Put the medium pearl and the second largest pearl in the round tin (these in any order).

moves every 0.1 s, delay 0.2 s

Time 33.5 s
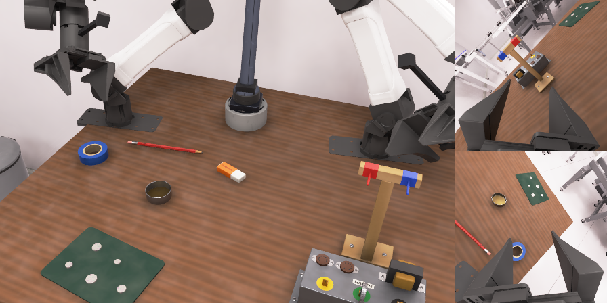C538 R428614438506568427434448446075 L568616398443534426466573559075

hold
R496503492501496506500
R491506479501490515500
R489505464499479528500
R486503449496469540500
R482505440494463548500
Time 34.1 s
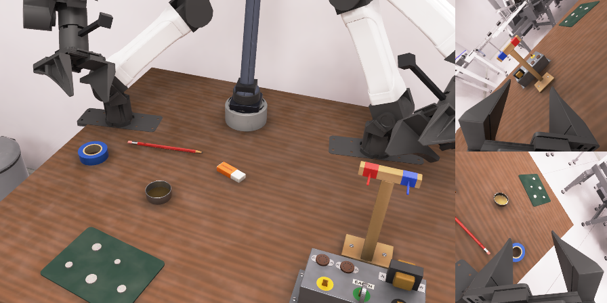C538 R429614437509569428441445440075 L568616398443534426466573559075

R480509435494458552492
R481510435494455553500
R485508437493452551490
R489510440495451548500
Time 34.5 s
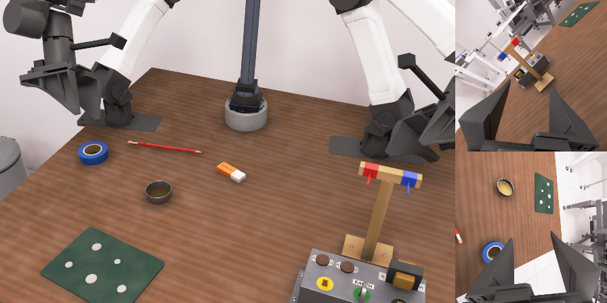C538 R429619426512574434487435425067 L568616398443534426466573559075

R494514444498451544495
R497517447499451542500
R498518448500451541494
R499520447500451540500
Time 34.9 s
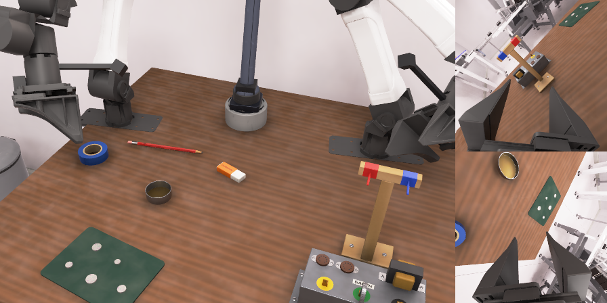C538 R429622410513579440541441430056 L568616398443534426466573559075

R498521445499451540494
R497522444498451540500
R498523444498451540494
R502524444496453539500
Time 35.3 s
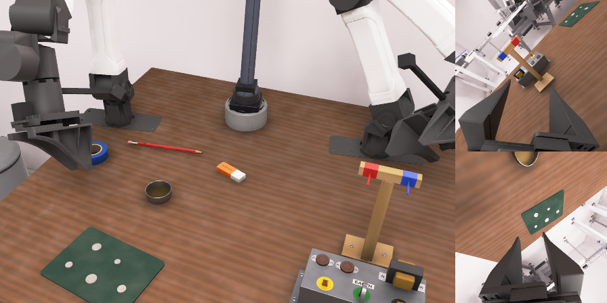C538 R432627397511585449579461453044 L568616398443534426466573559075

R508526442495455536494
R513531449495462529500
R517539461498470521500
R514542476501480514500
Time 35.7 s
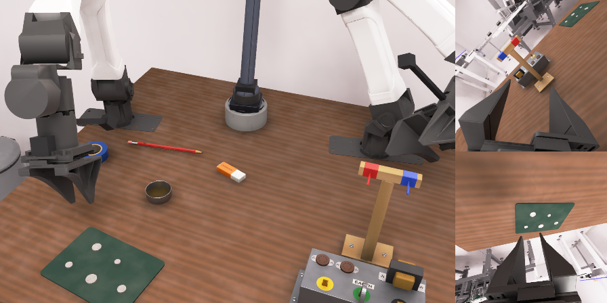C538 R435634383505588452599488489032 L568616398443534426466573559075

R508541491504488509500
R503533499504493505500
R499523501
R498517502502498503500
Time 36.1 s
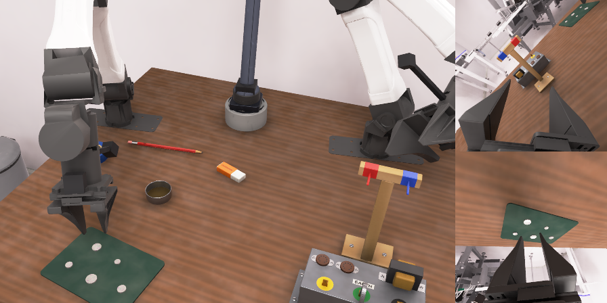C538 R440644378503590456600501508032 L568616398443534426466573559075

R498514503
hold
hold
hold
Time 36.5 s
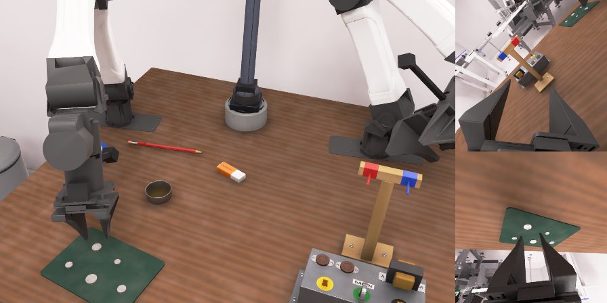C538 R440647378503590457600502510032 L568616398443534426466573559075

R495516500502500502500
R492521498502501501500
R490525499503502501500
R491527501504501502497
R492524503
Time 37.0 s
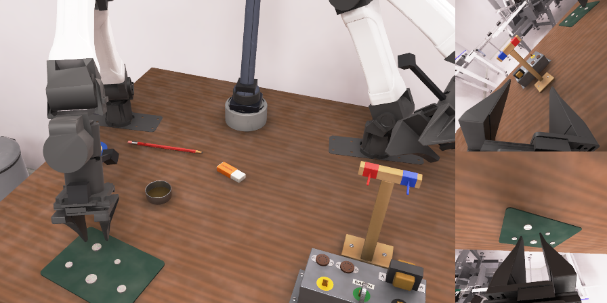C538 R440648377502590457600502510032 L568616398443534426466573559075

R494520503503501501500
R495515503502500501497
hold
R495512502502500502497
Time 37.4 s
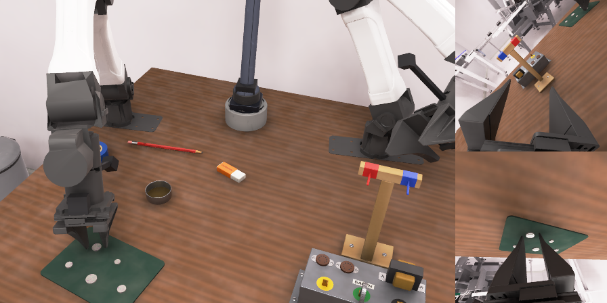C538 R439652378502591459600502509026 L568616398443534426466573559075

hold
R494512502502501502497
hold
R494512502502501502497
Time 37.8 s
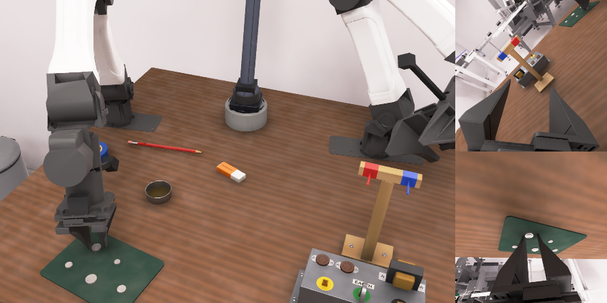C538 R440652377503591459600501509020 L568616398443534426466573559075

hold
R494512502502501502497
hold
hold
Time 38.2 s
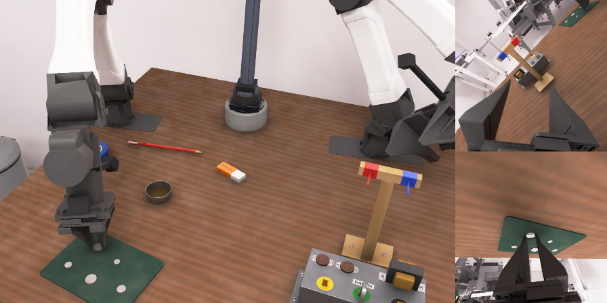C538 R440652377503591459600501509016 L568616398443534426466573559075

hold
R495498500498500502500
R497485500496500501500
R504473509497496500500
R513463522499491500500
R521458539502486500500
R528461555505483500500
R535472565507480500500
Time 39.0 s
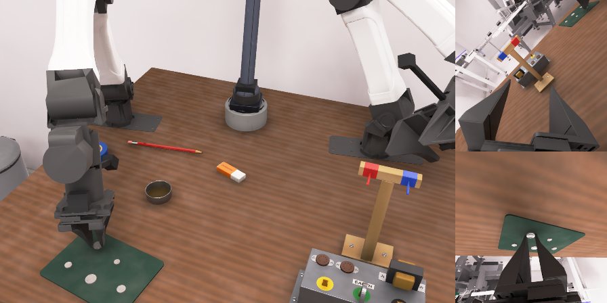C538 R440650378503590458600501510016 L568616398443534426466573559075

R538484569508480500500
R540492563505482500500
R542495553501483499500
R539500545498485499500
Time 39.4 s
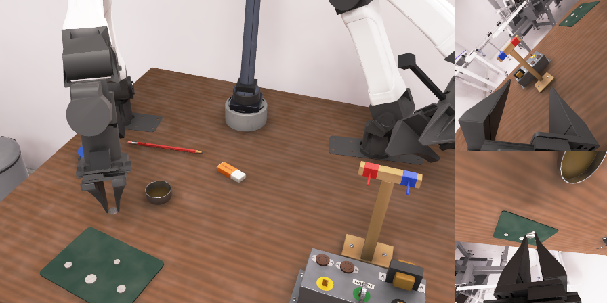C538 R448639388508590457597502523016 L568616398443534426466573559075

R533505539498488499500
R523512532499492500500
R514517525501495501500
R506518517502498502500
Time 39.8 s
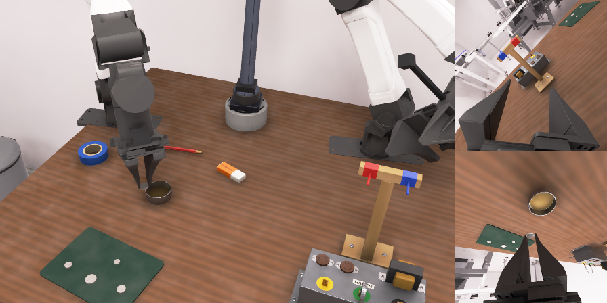C538 R459639403515591461592502539016 L568616398443534426466573559075

R501516512502500502500
R500511506
R500508503500501501500
hold
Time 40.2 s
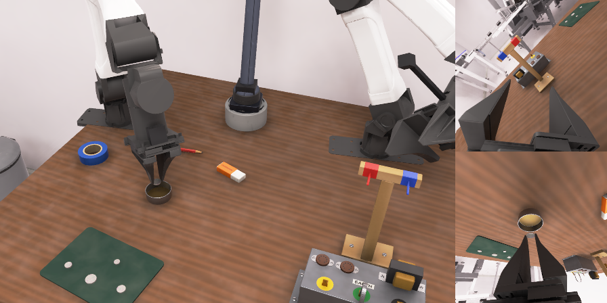C538 R462643410516592465590501544016 L568616398443534426466573559075

hold
R501512500501500501500
R502519500503500502500
R501527502505500503500
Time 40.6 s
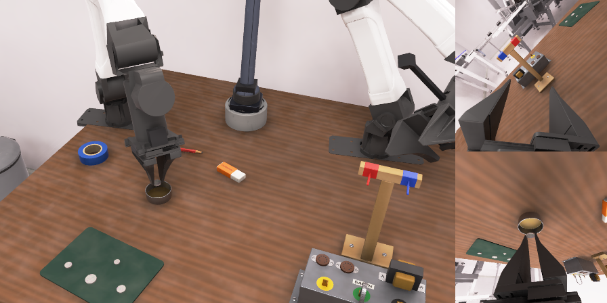C538 R462644410515593466590501544016 L568616398443534426466573559075

R500531504507500504500
R499529506507500504500
R499523507505500503506
R500515505503500502500
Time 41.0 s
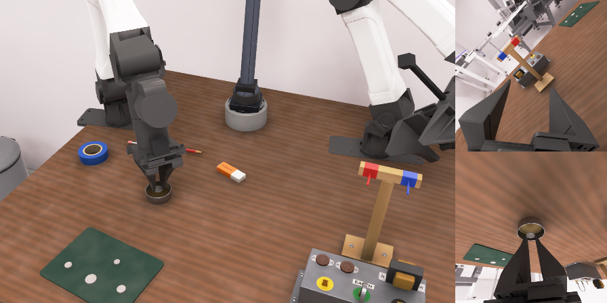C538 R462649410514594469590501544016 L568616398443534426466573559075

hold
hold
R500507502
hold
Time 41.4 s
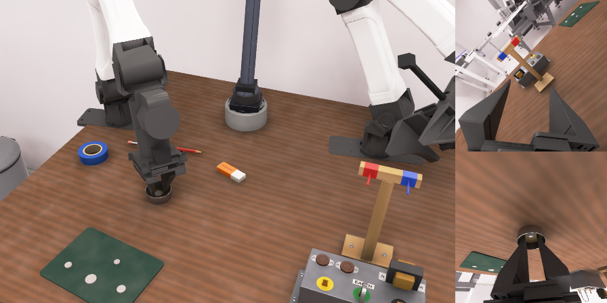C538 R462652411513595472590501545022 L568616398443534426466573559075

hold
R501491498495500499500
R502476493491501496500
R500466484
R497459474494503497500
R492461458497505498500
R488467443499507499503
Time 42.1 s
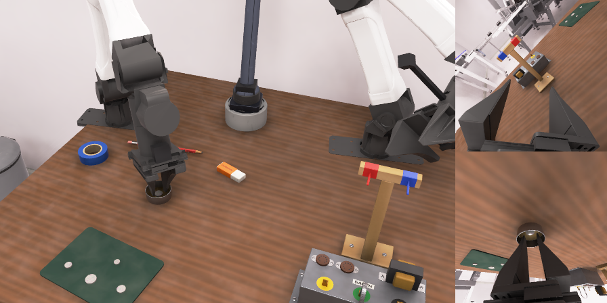C538 R462650410514594469590501545022 L568616398443534426466573559075

R484479434501510500500
R482493434504511501500
R481502434505512501500
R481507429503512501500
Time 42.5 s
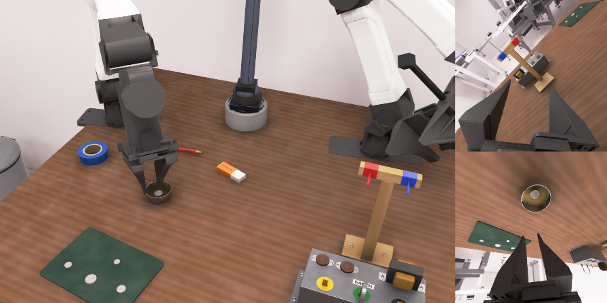C538 R461638396514591461592502538025 L568616398443534426466573559075

R483511419498512500500
R485516414494512499503
R487523423494510499500
R489529437
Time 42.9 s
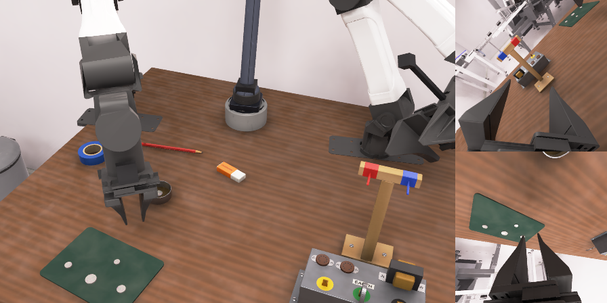C538 R457638376510591460596502529025 L568616398443534426466573559075

R490534460499505500500
R491535481502503500500
R493529493503502501500
R494521498
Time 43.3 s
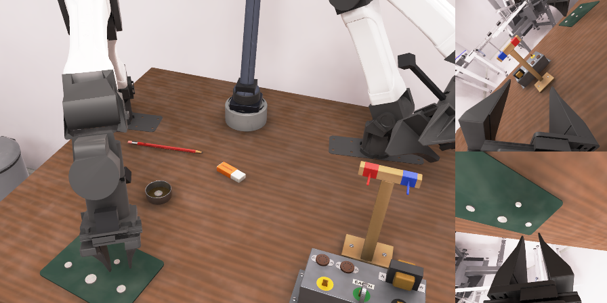C538 R454643359509590457597502522028 L568616398443534426466573559075

R496515498
R496512498501501500500
hold
hold
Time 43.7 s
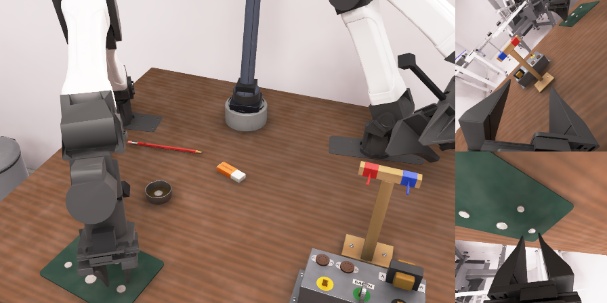C538 R453649357508591458598502521028 L568616398443534426466573559075

hold
R501516499501500500500
R506519498501499500500
R507522499
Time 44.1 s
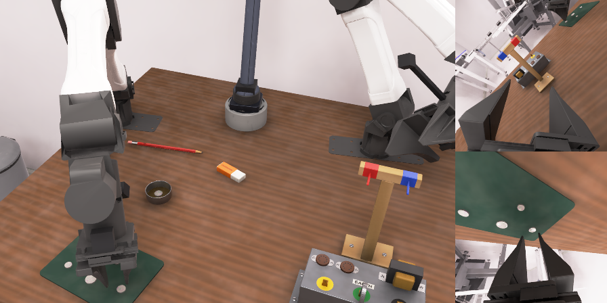C538 R452649356508590458598502521028 L568616398443534426466573559075

R507524501502499501497
R504523502503499501496
R503521504
hold
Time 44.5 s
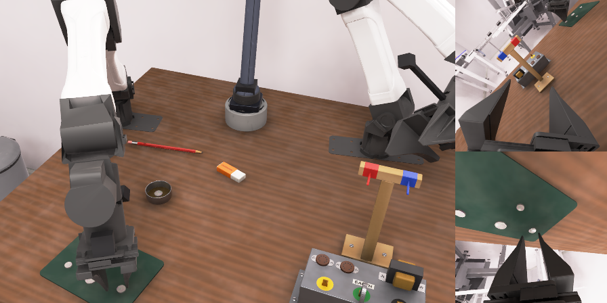C538 R453650355508590457598502521025 L568616398443534426466573559075

hold
R502515503502500501497
hold
R502515503502500501497
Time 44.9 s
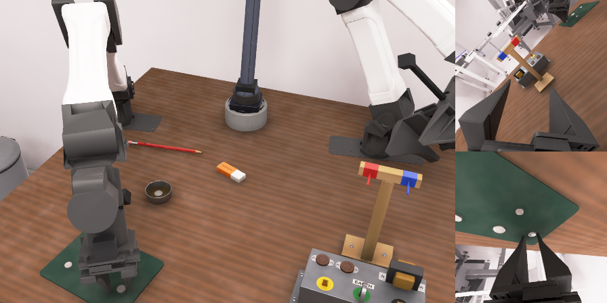C538 R453652355508590458598502521024 L568616398443534426466573559075

hold
R502515503503500501497
hold
R501515503503500501497
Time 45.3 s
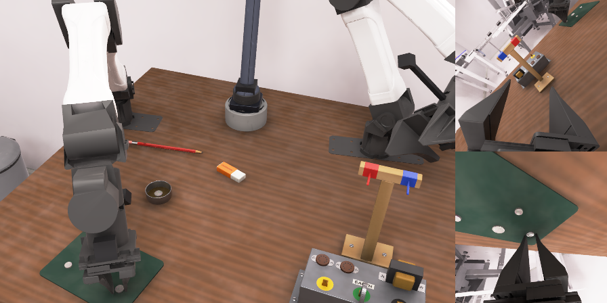C538 R453652355508590458598501521018 L568616398443534426466573559075

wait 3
R501498500499500500500
R502482500496499499500
R505471511497497499500
R508462526498494499500
R511455542499492499500
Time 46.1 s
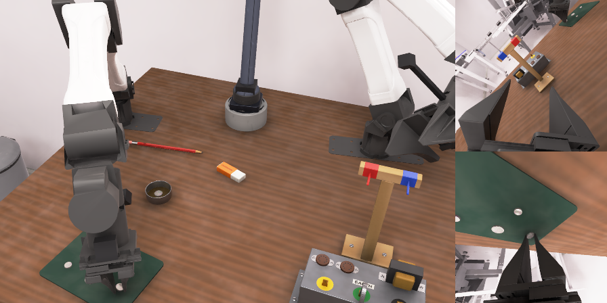C538 R453652355508590458598501521013 L568616398443534426466573559075

R514453557499490499500
R516459568500488499500
R515470576501489500500
R514481580503490500500
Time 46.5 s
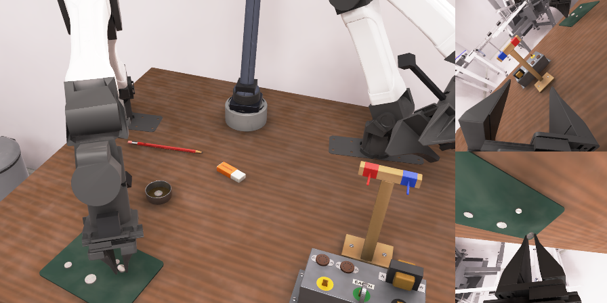C538 R454644362509589456597502524013 L568616398443534426466573559075

R512488581503491500500
R512494578502492500500
R512500574501492500500
R512506566500493500500
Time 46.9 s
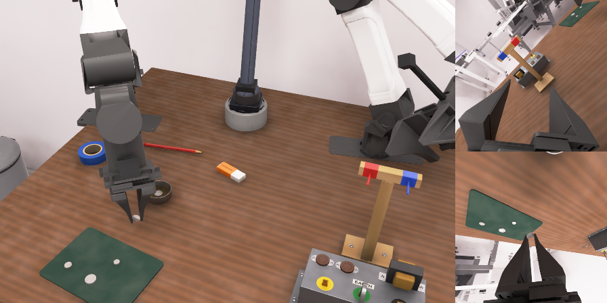C538 R459637381513590458595502533013 L568616398443534426466573559075

R511512555499494500500
R508517541499496500500
R505519529500498501500
R502518518500499501500
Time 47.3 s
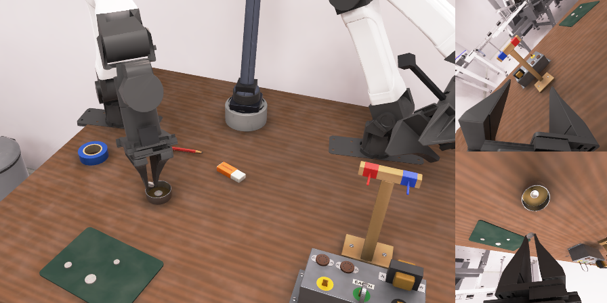C538 R462638402516591462591501541013 L568616398443534426466573559075

R500515510501500501500
R500510505
hold
hold
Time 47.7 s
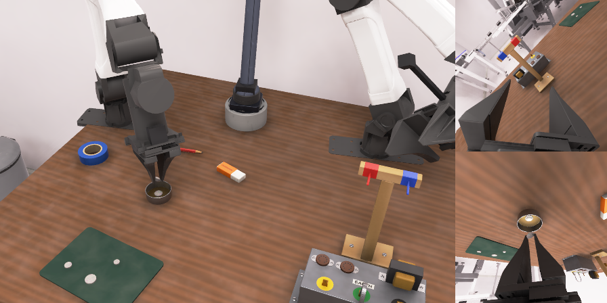C538 R462644410516592465590501544013 L568616398443534426466573559075

hold
R501510500500501501500
R501518500502500502500
R500524502504500503500
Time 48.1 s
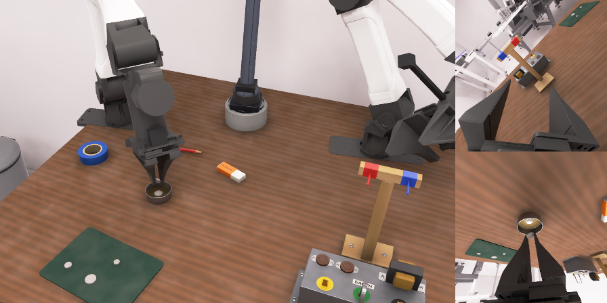C538 R462644410516592465590501544013 L568616398443534426466573559075

R499529503506500504500
R499528505507500504500
R499522505506500503506
R499515503
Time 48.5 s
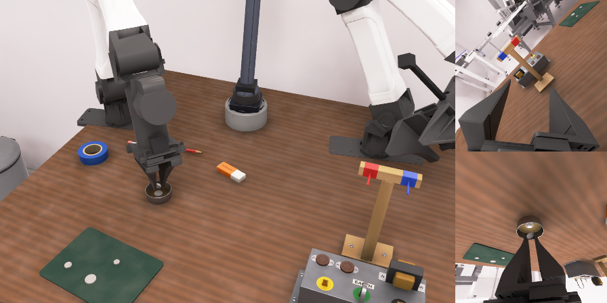C538 R462649410515593468590501544013 L568616398443534426466573559075

hold
hold
hold
hold
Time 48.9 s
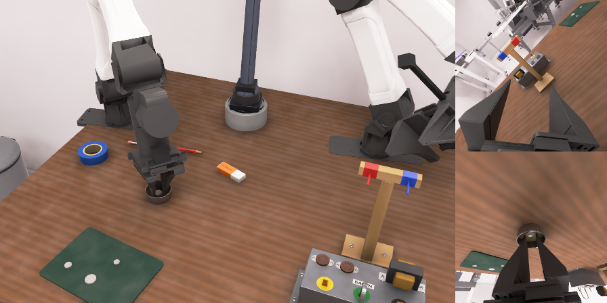C538 R462652411513595471590501544019 L568616398443534426466573559075

R501491497495500498500
R502475495491501497500
R499458500493502498500
R495443509496504499519
R490436522501505502500
R486436531505505503533
R483441538
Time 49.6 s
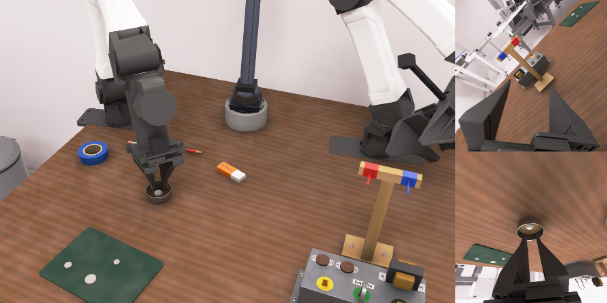C538 R462646410515593466590501544023 L568616398443534426466573559075

R481449541505503503519
R484458535503502502500
R489466526499502501500
R494476516
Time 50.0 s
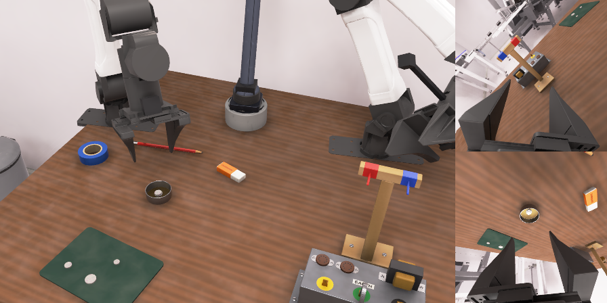C538 R460630415515593466591500541075 L568616398443534426466573559075

R497484509498501500500
hold
hold
hold
